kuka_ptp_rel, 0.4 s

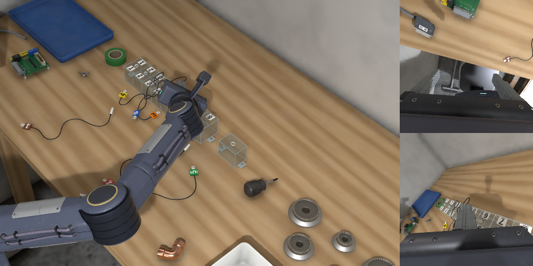R joints 51 55 63 73 -9 32 -37, 694 -264 113, 69 62 -37, 44 -77 -45, 0. L joints -28 12 -13 98 -17 77 20, 409 180 150, 0 0 -100, 0 -100 0, 110. Torso joints 373. Camera -227 -1017 1191, 55 41 -72, 61 -79 2

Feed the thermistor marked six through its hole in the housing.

R: PTP_REL {A1 0.16, A2 0.68, A3 -0.04, A4 -0.05, A5 -0.13, A6 -0.19, A7 -0.56}
R: GRIP(1.3)
